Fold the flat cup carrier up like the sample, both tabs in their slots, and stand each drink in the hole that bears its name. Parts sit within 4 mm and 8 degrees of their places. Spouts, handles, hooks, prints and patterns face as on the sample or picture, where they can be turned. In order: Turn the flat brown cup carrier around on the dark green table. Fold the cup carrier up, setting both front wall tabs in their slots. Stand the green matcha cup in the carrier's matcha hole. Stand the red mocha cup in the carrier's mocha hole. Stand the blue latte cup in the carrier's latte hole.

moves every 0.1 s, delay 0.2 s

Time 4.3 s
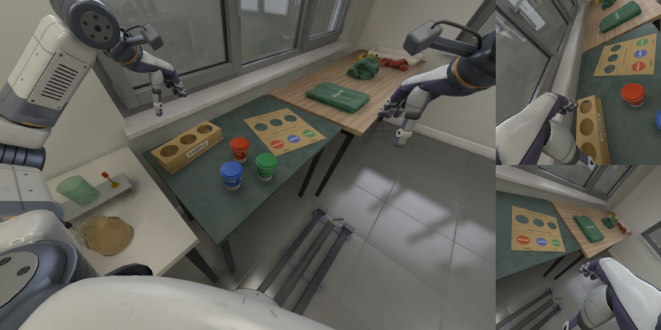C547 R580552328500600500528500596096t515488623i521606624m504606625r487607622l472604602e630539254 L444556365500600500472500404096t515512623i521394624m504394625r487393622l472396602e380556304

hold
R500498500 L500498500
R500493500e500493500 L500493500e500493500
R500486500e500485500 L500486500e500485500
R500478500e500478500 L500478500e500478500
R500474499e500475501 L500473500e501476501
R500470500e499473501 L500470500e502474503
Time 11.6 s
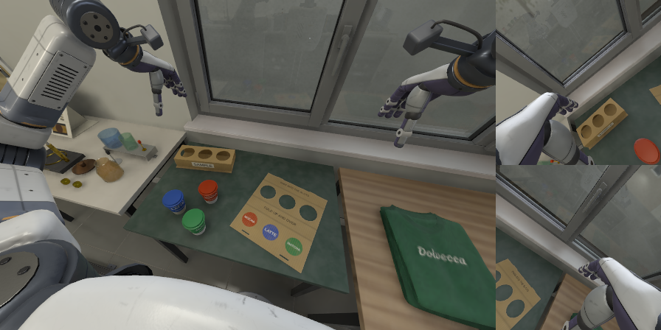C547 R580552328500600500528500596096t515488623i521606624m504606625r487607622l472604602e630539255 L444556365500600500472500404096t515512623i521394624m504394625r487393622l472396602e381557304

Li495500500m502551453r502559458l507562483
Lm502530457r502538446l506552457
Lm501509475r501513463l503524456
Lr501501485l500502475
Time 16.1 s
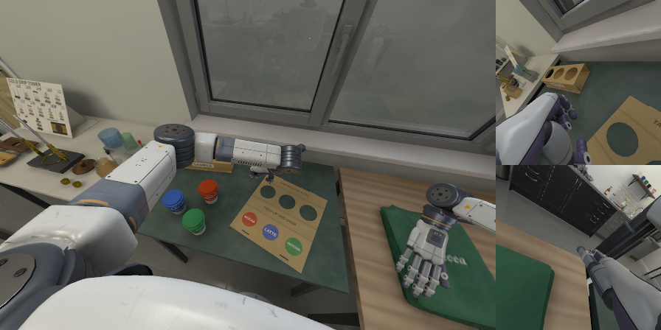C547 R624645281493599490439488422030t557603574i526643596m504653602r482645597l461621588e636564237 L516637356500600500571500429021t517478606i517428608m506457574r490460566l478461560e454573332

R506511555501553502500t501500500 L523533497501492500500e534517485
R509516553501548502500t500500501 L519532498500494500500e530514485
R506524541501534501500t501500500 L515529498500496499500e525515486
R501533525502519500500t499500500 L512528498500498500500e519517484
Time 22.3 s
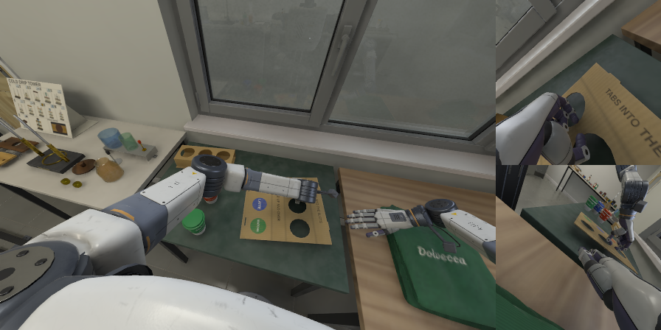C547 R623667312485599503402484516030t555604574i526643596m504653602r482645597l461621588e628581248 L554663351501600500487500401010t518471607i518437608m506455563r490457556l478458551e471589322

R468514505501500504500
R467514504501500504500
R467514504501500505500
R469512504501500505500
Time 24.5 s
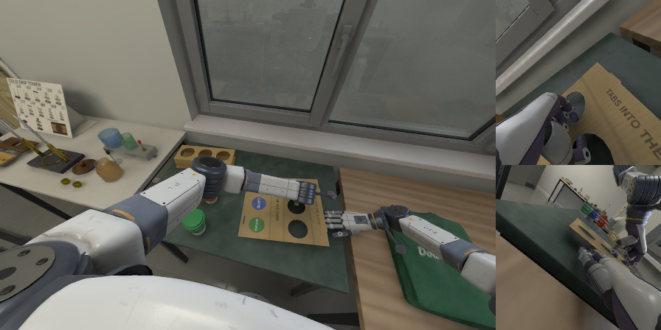C547 R594678315471596505406471515030t555604574i526643596m505653602r482645597l461621588e623590250 L554665351501600500486500401015t517474608i518433608m506455563r490457556l478458551e471591322

L498474492501503499500t501502499m500500505r500503504l500501503
L492480478503509498500m500501505r500502503l501502503e480491510
L486493462505515498500r500501503l501501503e473497508
L482503451507519497500m500501502r500500502e471503505
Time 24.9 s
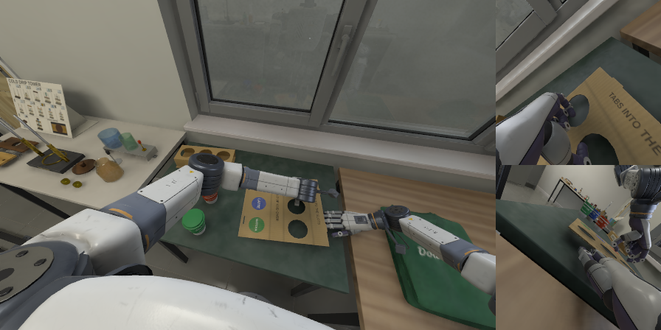C548 R594678315471596505406471515030t555604574i526643597m504654602r482645597l460621588e623590250 L554659349501600500484501401030t516484607i516422608m506455570r490459561l478460555e468588324

L482506448507519497500r500500502e473506502
L482507449507519497500r500500502l500500501e476507500
L482507449507519497500r500499501l500500501e479508498
L482507450507519496500r500499501l500500501e481508498
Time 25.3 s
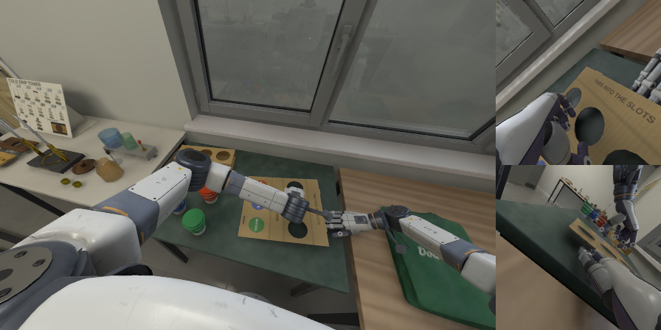C547 R594678315471596505406471515030t555604574i526643597m504654602r482645597l460621588e623590250 L548658333506599508463510408029t516484607i516422608m506456574r490461565l479461558e458588326

L482507452506519496500e483508497
L485506458505516497500e487508497
Rl500499501 L489504468504512498500e492506497
Rl500502497 L494503482502507499500
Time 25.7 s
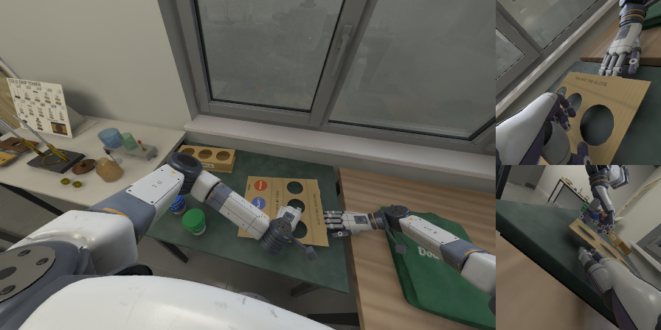C547 R594678315471596505406471515030t555604574i526643597m504654602r482645597l460621588e623590250 L541660314514598515442521421029t516484607i516422608m506457574r490460566l479461559e450591325

L497502493
hold
hold
hold
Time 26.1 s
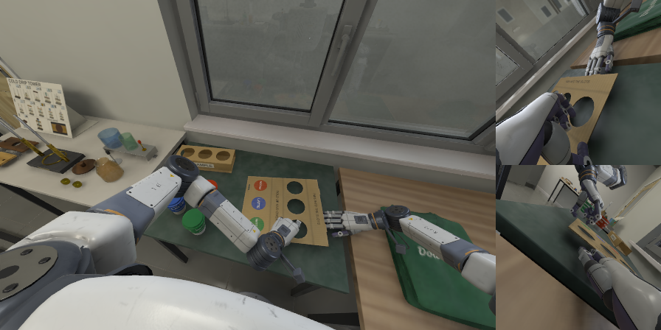C547 R594678315471596505406471515030t555604574i526643597m504654602r482645597l461620589e623590250 L538661305518597517434525429029t516484607i516422608m506457574r490460566l479461559e448593325

Lt505498502i500496502m500500502
Lt529483504i500480507m499499517r500501508l500500502
Lt548462496i502457503m498467547r498488538l500500516
Lt547444481i507449493m498414541r493443553l492474542
Lt522437468i509461487m499396508r492400524l480431534
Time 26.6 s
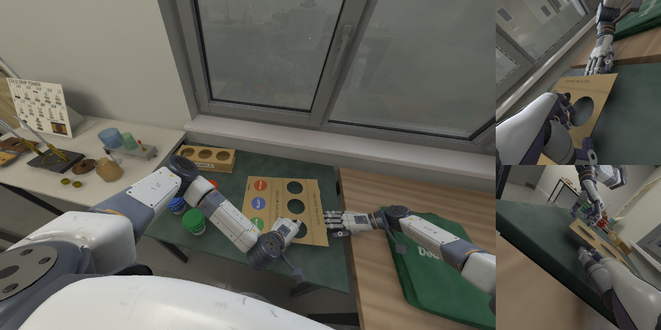C547 R594678315471596505406471515030t555604574i526643597m504654602r482645597l461621588e623590250 L538661305517597517434524429027t534476611i515409614m505457585r490461571l479461561e448593325

Lt494446468i509477485m500423480r494410493l479420508
Lt484467480l488443484
Lt486487493i502495495m500491492l498482488
Lt492497501i501498498r500495495l502493493
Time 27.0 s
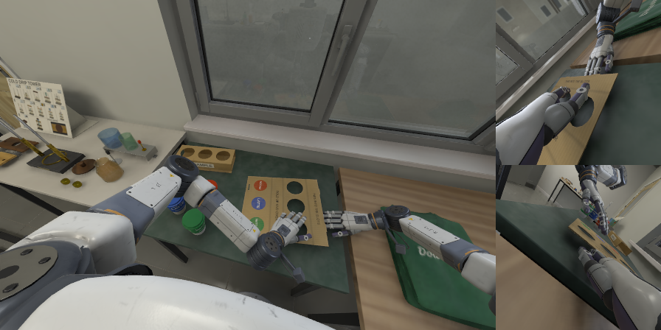C547 R594678315471596505406471515030t555604574i526643597m504654602r482645597l461621588e623590250 L538661305517597517434524429033t568403576i525360600m504351607r482363605l459390596e448593325

L500507500t496499501
L499517500
L498527500l500499499
L498529500e502513492
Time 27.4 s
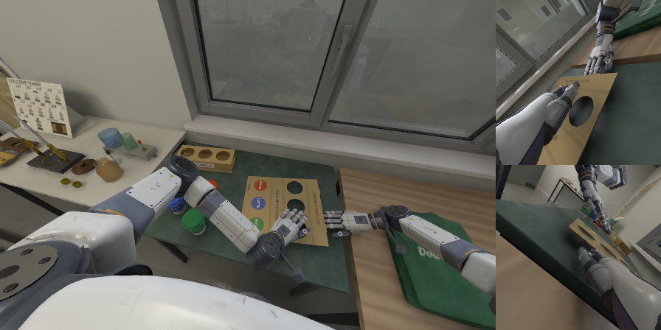C547 R594678315471596505406471515030t555604574i526643597m504654602r482645597l461621588e623590250 L538663305517597517434524429030t556397575i527357597m504346602r482355598l460377586e448593324

R501499500 L499528500e503511493
R502498500500501499500l500499501 L500524500e504510493
R503498499499501498500l499502497 L500522500m500504503
R502497499499501497500 L499521500i500500499m501504504
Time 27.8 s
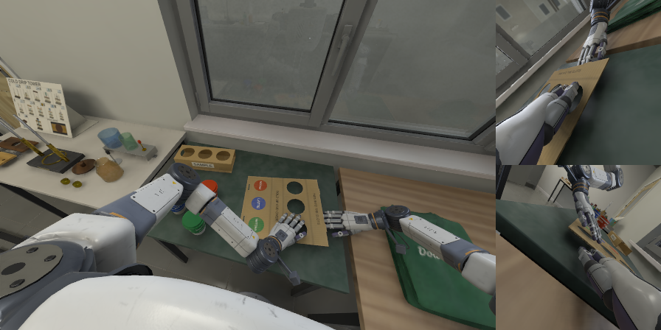C547 R595678315472596505406471515030t555604574i526643597m504654602r482645597l461621588e623590250 L538673306517597517434524429030t556396574i527356597m504346601r482355597l460377585e448598321

R502496499i501502498m500497503 L499522500500500501500m501503503
R502495499500500498500 L499523500i500502502
R503496499500500499500i501503497m501499501 L499522500i499504505m500506508
R503496500500500499500m501501498 L498517500i499505507m500509511r501505506e504501499
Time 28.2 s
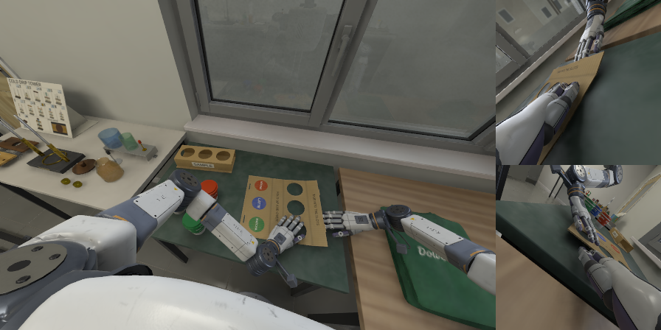C547 R596678315476597504405475517028t555604574i526641599m503651605r482644598l460621588e625589249 L538680306520596520434528430034t556396574i527353591m504341594r482352593l460377585e449602319

R504494500500500497500i501503497m502502497 Li499506508
R503490500499500495500 Li500504505m501510513l500501501
R502486500499500493500i501502497m502504494 Lt501502503i500505506m501512515
R499484501499500493500i501502497m502505493 Lm501513515r501507508l500501501
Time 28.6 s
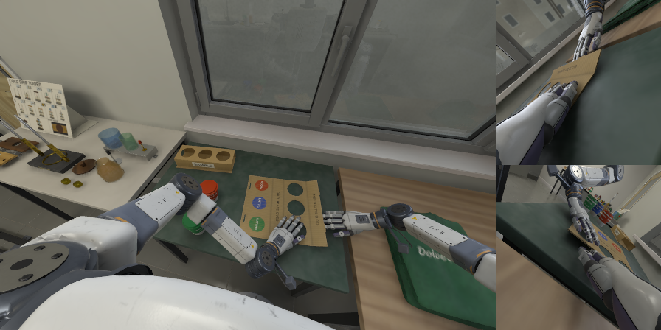C547 R597676315482598503403482518028t555604574i527644597m504650606r482645597l460621588e627585248 L539681306522595523435532431033t555395573i527354594m504340593r482350591l460376584e449604317

R498483501499500494500m502506493 Lt501502503i500506507m501514516r501508509l500502502
R495483502499499495500 Lt501502503m501515517r501508509
R493484502499499495500m501507492 Li500506506m501516517r501508510l500502502
R491484503499499495500i500502498m501507492 Li500506506m501516518r501508510l500502502
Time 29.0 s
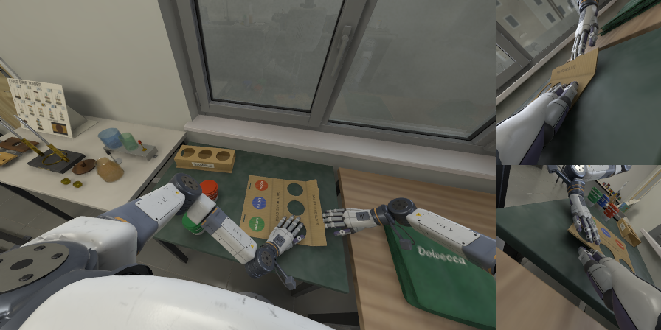C547 R598671314492600501402492519028t555604574i527644597m505649606r482645597l460621588e629580247 L539681306523595523435532431032t555396574i527355595m504341595r482351592l460377584e449604317

R491485502499500495500m501508491 Lm501517518r501508510
R490485503499500494500m501508490 Lt502502501m501518518r501510512l500502502
R488485503499499494500i500502497m501508490l500499501 Li499506506m501517517r502512513l500501502
R487486503499499493500i500502498m501508490l500502497 Lt501501501i499506506m501517517r502511512
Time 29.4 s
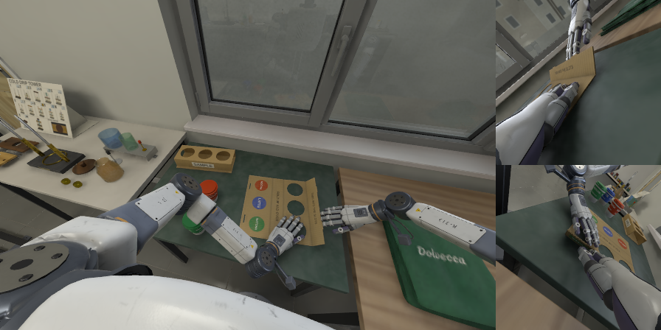C547 R596666315501600499402501519028t555604574i527644597m504650605r482645597l460621588e631575247 L539681307523595523435533431032t555396575i527357596m504342596r482352594l460378585e449604317

R486487503499499493500i500502497m501509489e500485510 Lt501500500i499506506
R485488503499499493500m501510489 Li499506506m501517517r502511511
R484490504499499493500i500502497m501511488 Lr502511512
R483492504498499493500 Lt500499499m502517517r502512512
